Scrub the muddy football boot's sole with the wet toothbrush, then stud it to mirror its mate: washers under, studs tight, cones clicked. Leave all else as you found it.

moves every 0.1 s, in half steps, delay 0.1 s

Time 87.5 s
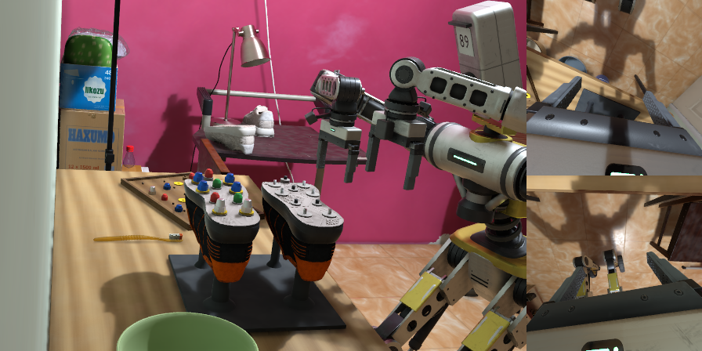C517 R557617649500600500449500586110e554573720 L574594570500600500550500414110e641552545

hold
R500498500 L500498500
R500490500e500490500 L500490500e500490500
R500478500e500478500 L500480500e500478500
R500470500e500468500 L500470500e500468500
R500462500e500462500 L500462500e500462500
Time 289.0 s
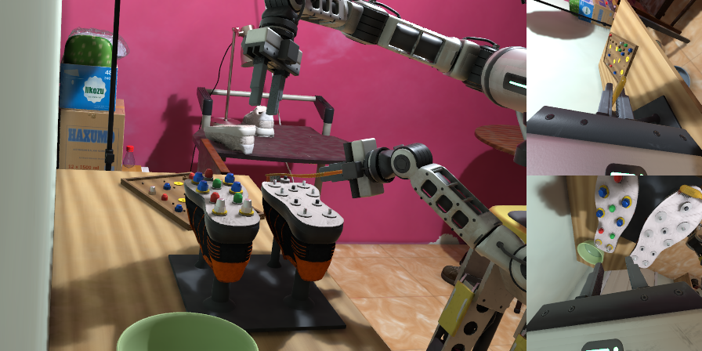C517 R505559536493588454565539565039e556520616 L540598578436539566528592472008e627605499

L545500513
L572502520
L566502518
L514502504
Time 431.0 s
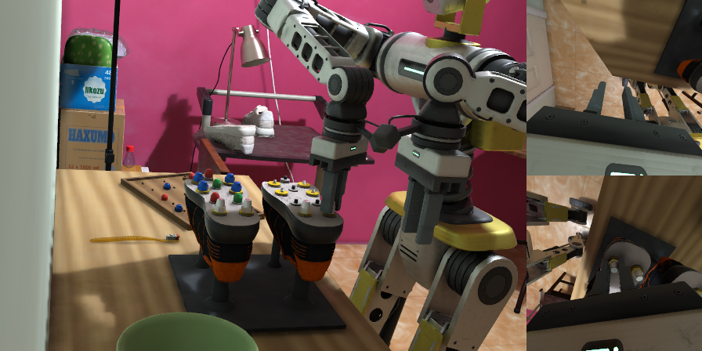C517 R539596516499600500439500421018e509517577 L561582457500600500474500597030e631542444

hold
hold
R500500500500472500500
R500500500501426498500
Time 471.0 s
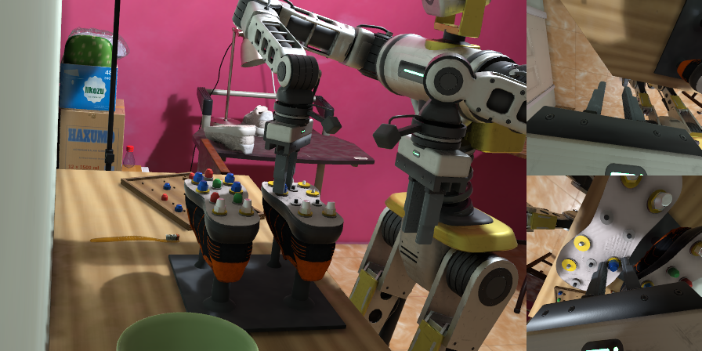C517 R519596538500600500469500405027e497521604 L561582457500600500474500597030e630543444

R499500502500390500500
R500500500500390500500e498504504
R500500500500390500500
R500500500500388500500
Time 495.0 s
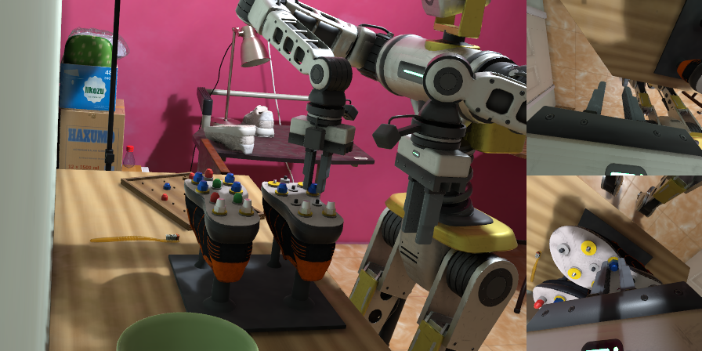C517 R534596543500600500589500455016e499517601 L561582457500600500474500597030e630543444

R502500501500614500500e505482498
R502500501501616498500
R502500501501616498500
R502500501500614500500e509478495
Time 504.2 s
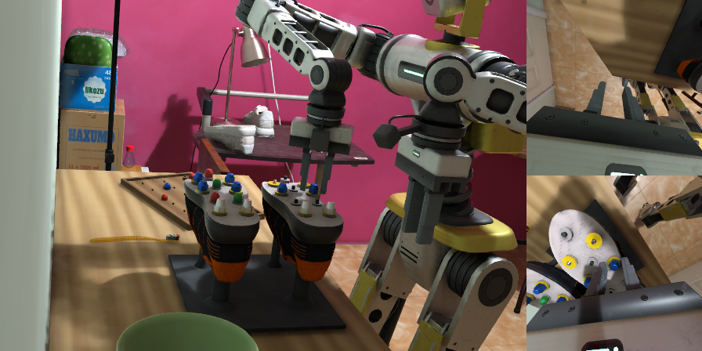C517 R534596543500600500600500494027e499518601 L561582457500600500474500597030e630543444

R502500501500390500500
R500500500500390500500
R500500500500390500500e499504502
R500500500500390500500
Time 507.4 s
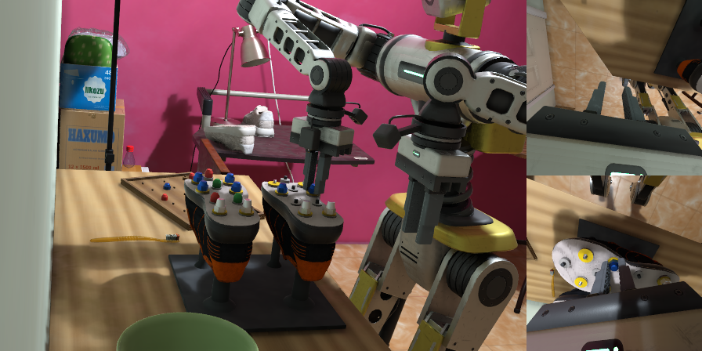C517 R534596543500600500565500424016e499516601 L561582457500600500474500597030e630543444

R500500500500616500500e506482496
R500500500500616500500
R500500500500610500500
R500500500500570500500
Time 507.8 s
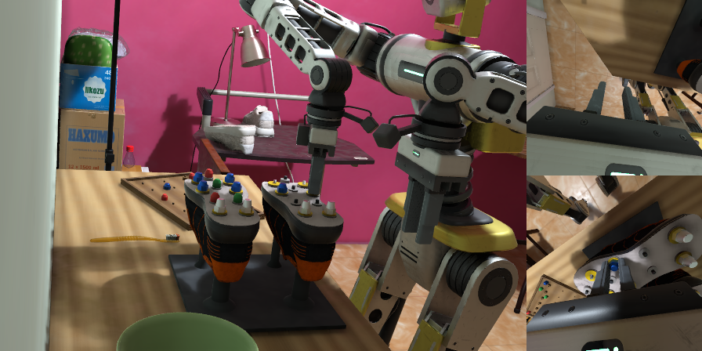C517 R534596543500600500486500401016e500513600 L561582457500600500474500597030e630543444

R499500502500528500500
hold
hold
R500500500502502501512
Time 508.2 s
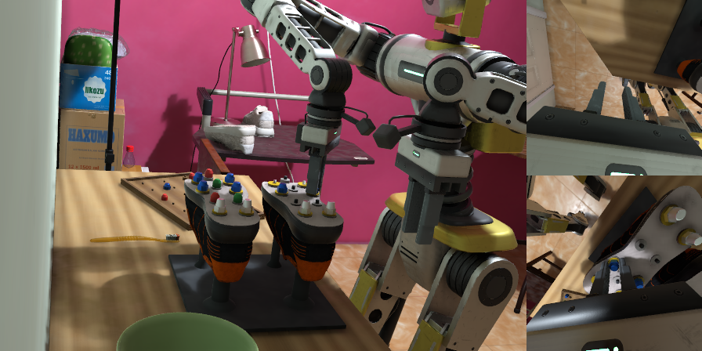C517 R534596543500600500466500406017e501512600 L561582457500600500474500597030e630543444

hold
hold
hold
R500496500
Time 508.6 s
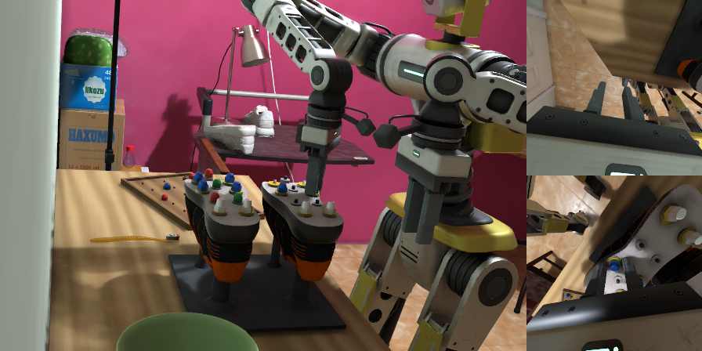C517 R534596543499600501465500406029e501512600 L561582457500600500474500597030e630543444

R499474502
R495448507500498500500
R477440534500486500500
R457450564501476498500
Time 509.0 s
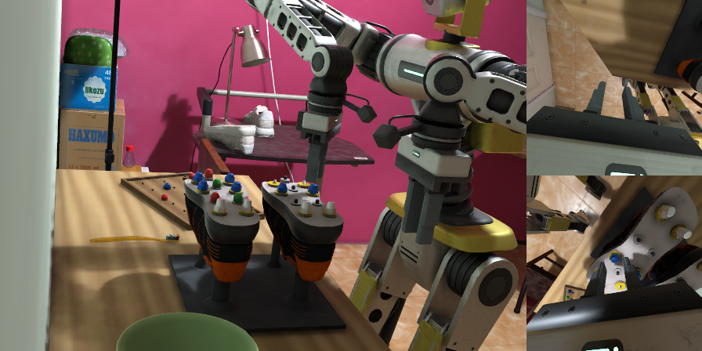C517 R533589544499600500467500406029e502509602 L561582457500600500474500597030e630543444

R442472584501472498500e494498615
R436492592500470500500e500512622
R435508596500470500500e506526622
R435520596500470500500e513536615
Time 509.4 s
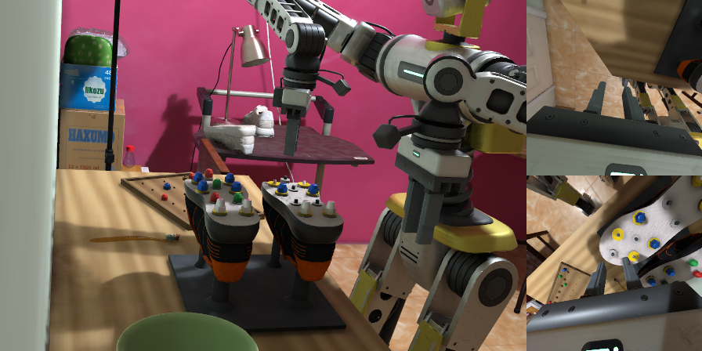C517 R520584563500600500488500401029e500509626 L561582457500600500474500597030e630543444

R435530594502470501500e520540609
R436538592502470501500e527544599
R437542590502470501500e533544590
R437542590502470501500
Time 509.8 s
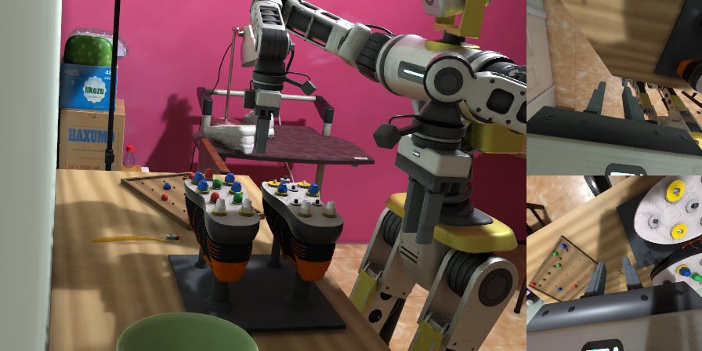C517 R506591583500600500511500401029e505518651 L561582457500600500474500597030e630543444

R437542590502470501500
R439542591502470501500
R439542591499470502500
R437542590499470502500
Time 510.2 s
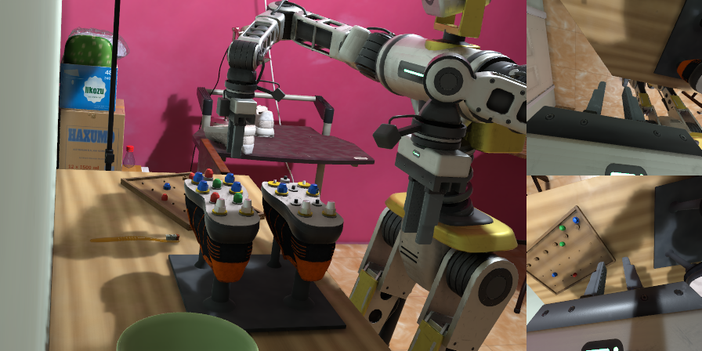C517 R492600603500600500533500406029e514527668 L561582457500600500474500597030e630543444

R437542590502470501500
R437542590502470501500
R439540591500470500500
R440540589500470500500
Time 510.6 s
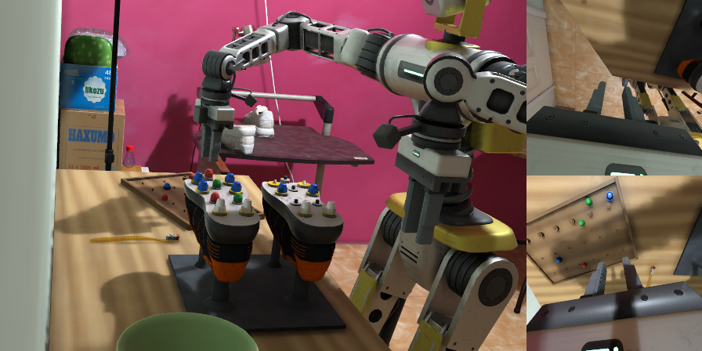C517 R478609623500600500554500416029e522534676 L561582457500600500474500597030e630543444

R438540589501470503500
R435540590501470503500
R437540590500470500500
R438542587500470500500
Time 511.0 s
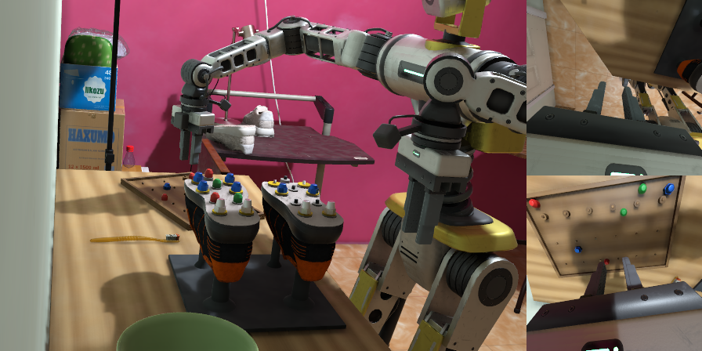C517 R464618643500600500571500430029e523536677 L561582457500600500474500597030e630543444

R444540578501472503500
R452540566501474503500
R468546545499480502500
R482548523500488500500
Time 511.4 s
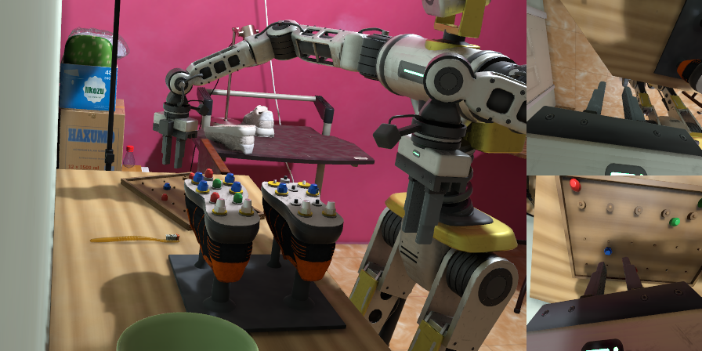C517 R453628660500600500584500445029e517539672 L561582457500600500474500597030e630543444

R493540506
R498528499501498503500
R500514500
hold
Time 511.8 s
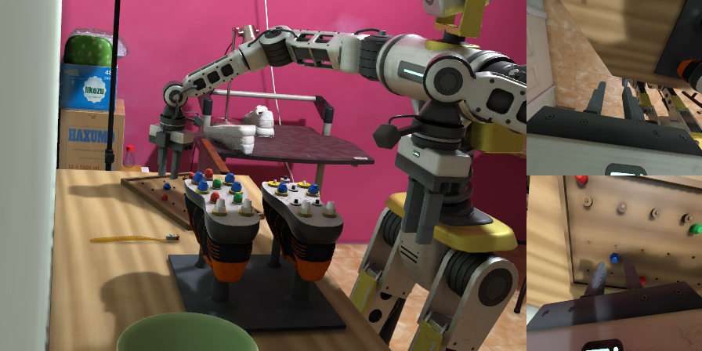C517 R452635662500600500586501448029e514543668 L561582457500600500474500597030e630543444

hold
hold
hold
R499516497499500497500
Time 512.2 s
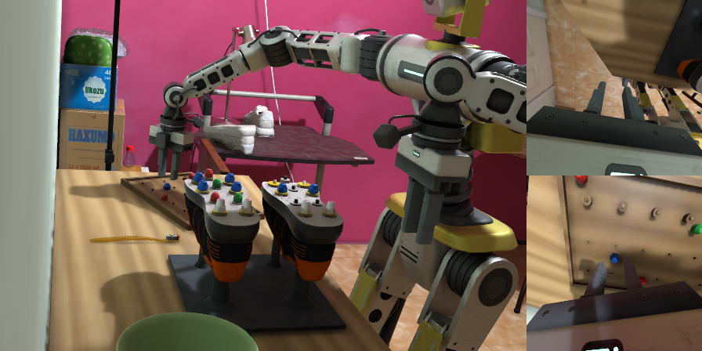C517 R452636662499600500586501448029e514543668 L561582457500600500474500597030e630543444

R500532496
R499536497
R500528500
R500514500
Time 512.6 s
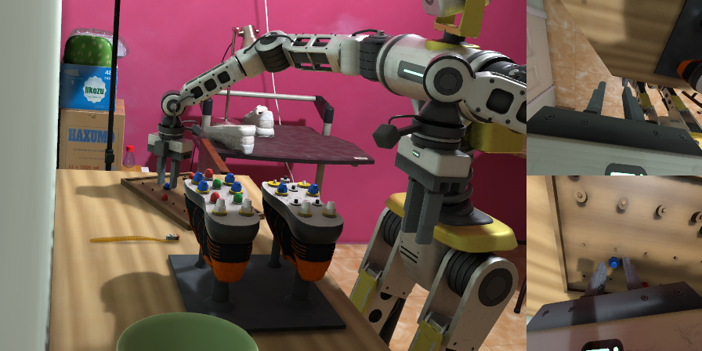C517 R451642661500600500586500448029e512546665 L561582457500600500474500597030e630543444

hold
hold
R500500500
R500500500500500500495
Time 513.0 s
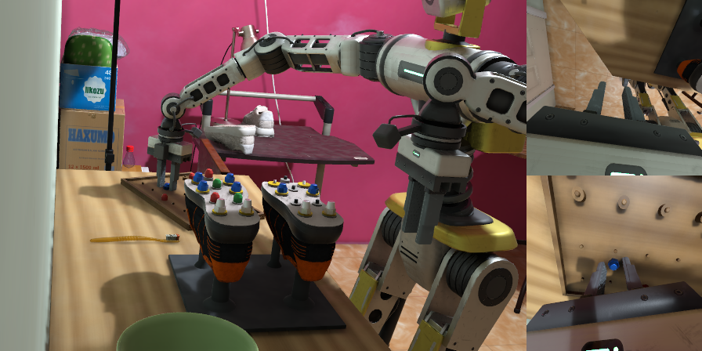C517 R451643661500600500586500448029e511547665 L561582457500600500474500597030e630543444

hold
R500500500500500500495
hold
R500500500500500500495
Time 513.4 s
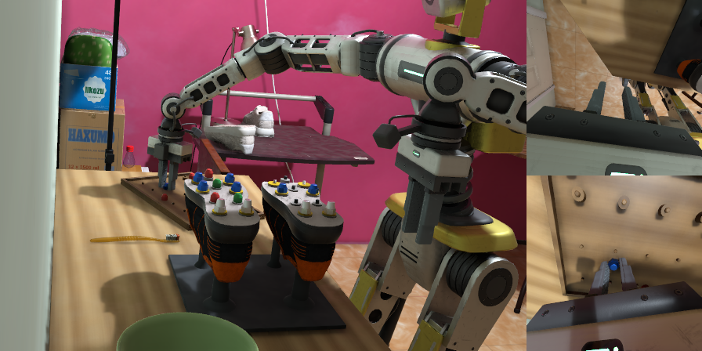C517 R451643661500600500586500448019e511547665 L561582457500600500474500597030e630543444

hold
R500500500500500500495
hold
R500496500
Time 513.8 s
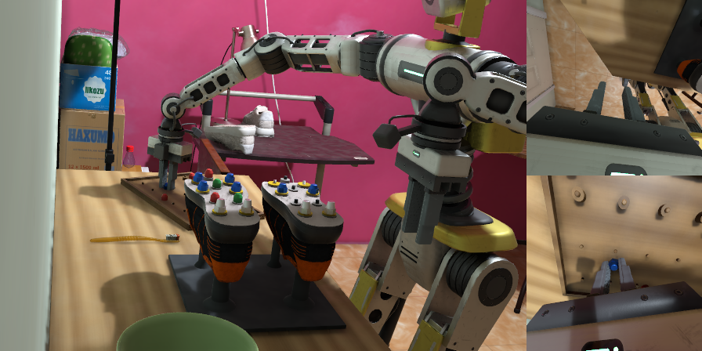C517 R452643661500600500586500448016e511547665 L561582457500600500474500597030e630543444

R500472500500498500500
R502446494500492500500
R516430474500468500500
R530426452500442500500
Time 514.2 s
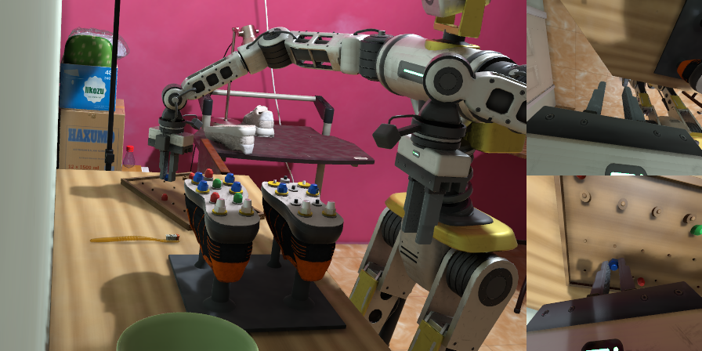C517 R452635660500600500589500454016e513544667 L561582457500600500474500597030e630543444

R540434432501428498500
R546448420499426497500
R547454416499426497500
R549456417500426500500
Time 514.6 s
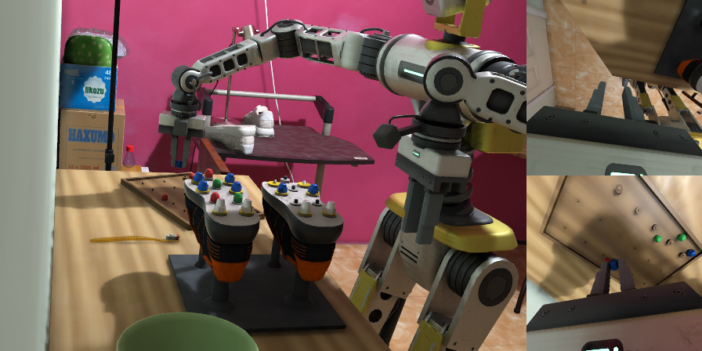C517 R461621644500600500600500505016e520538674 L561582457500600500474500597030e630543444

R550456415500426500500
R550456415499426497500e496486494
R548454414499426497500e488480488
R548454414500426500500
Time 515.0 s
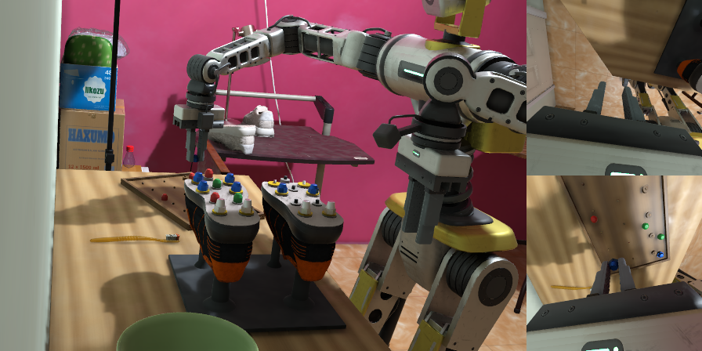C517 R471612628500600500585500553016e521536675 L561582457500600500474500597030e630543444

R549456417500426500500
R547456416501426498500
R548456414499428497500
R548454414498428499500
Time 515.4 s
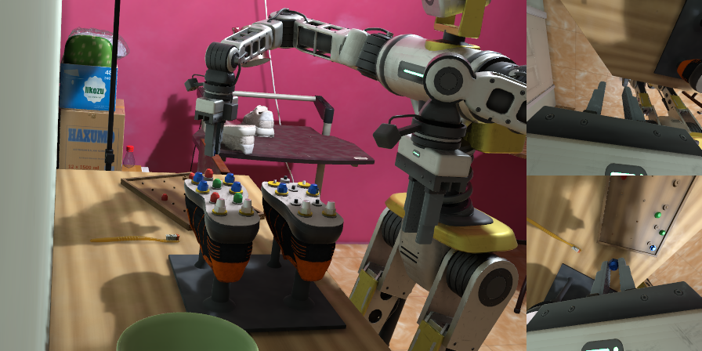C517 R481602610500600501543500590016e516532671 L561582457500600500474500597030e630543444

R549454417500426500500e464468452
R549456417500426500500
R548456414498428499500
R548456414499428497500
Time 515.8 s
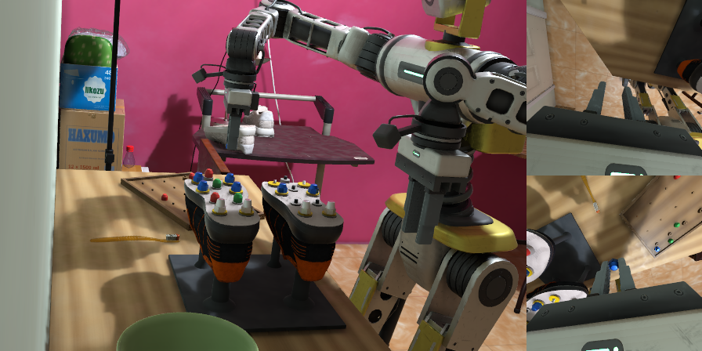C517 R494591588499600500481500598016e508526660 L561582457500600500474500597030e630544444

R551462413500426500500
R552472411500426500500e468474414
R552484409500426500500e472476409
R551494409498428499500e477486403
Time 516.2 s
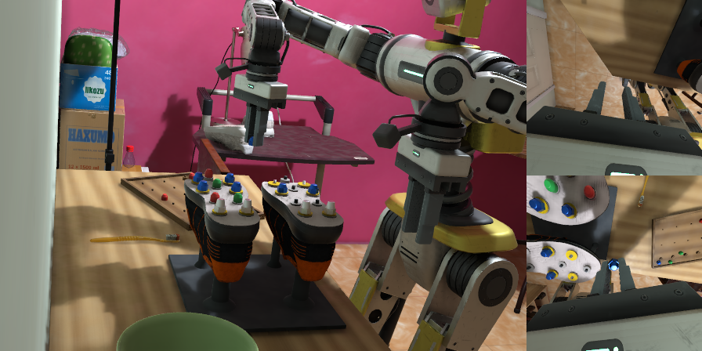C517 R505584569500600500431499572016e501520643 L561582457500600500474500597030e630543444

R547506416498434499500e483498408
R542516429498442499500
R526532455500458500500
R511544479500474500500
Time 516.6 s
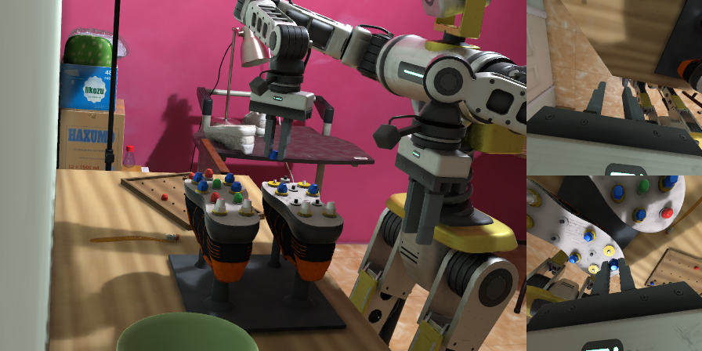C517 R515586552500600500405500532016e497519623 L561582457500600500474500597030e630544444

R503540493498488499500
R501528498
hold
R500504500
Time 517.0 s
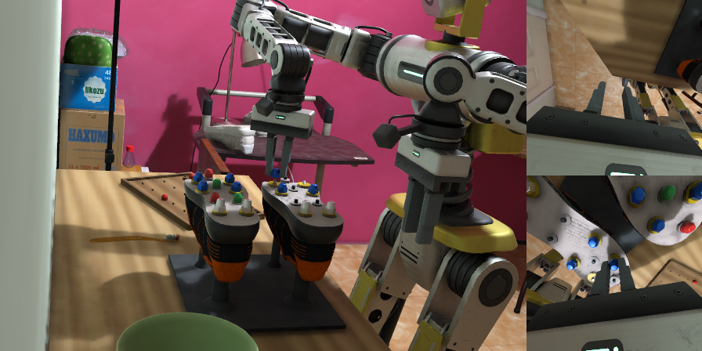C517 R516593550500600500403500524016e495524618 L561582457500600500474500597030e630543444

hold
hold
hold
R501502503500502500500
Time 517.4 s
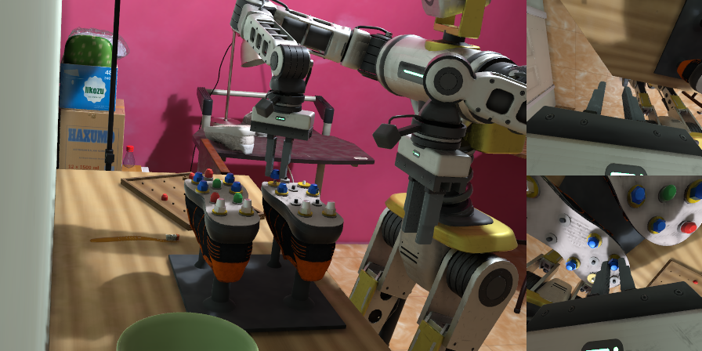C517 R516594550500600500403500524016e495524618 L561582457500600500474500597030e630543444

R500504504
R501506503
R500508500
R500510500502500501500
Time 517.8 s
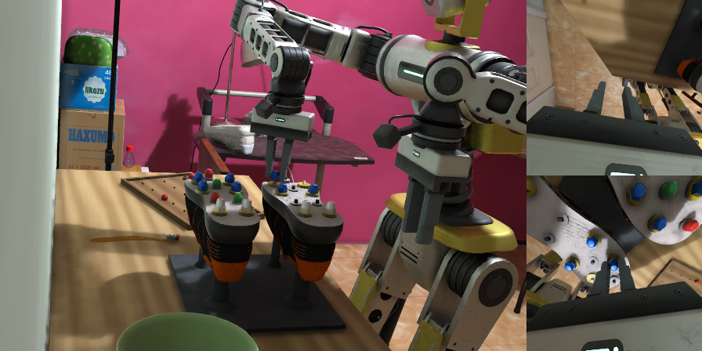C517 R516595551500600499403500525016e495524619 L561582457500600500474500597030e630543444

R500510500
hold
hold
R500504500500546500490
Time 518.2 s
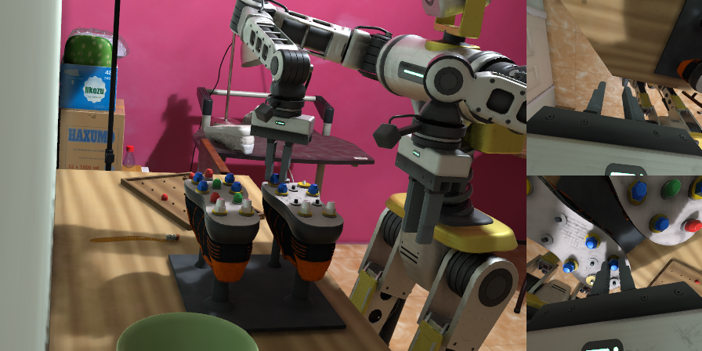C517 R516596551500600500403500525016e495525618 L561582457500600500474500597030e630543444

R500504500498592499500e502492501
R500504500498608499500
R500504500500608500500
R500504500500608500500
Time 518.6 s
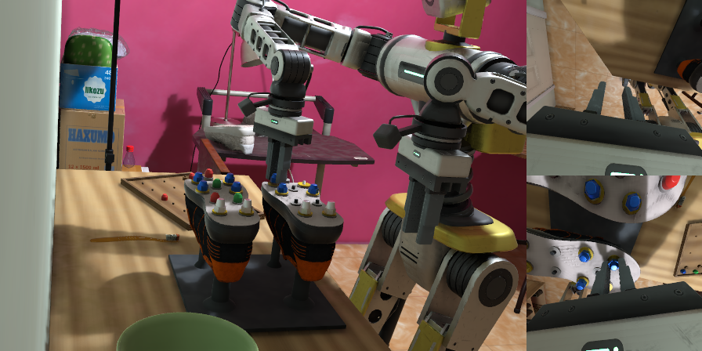C517 R516596551500600500438500578016e495524618 L561582457500600500474500597030e630544444

R498504499500608500500e502490496
R498504499500610500500
R498504499500610500500
R498504499500608500500
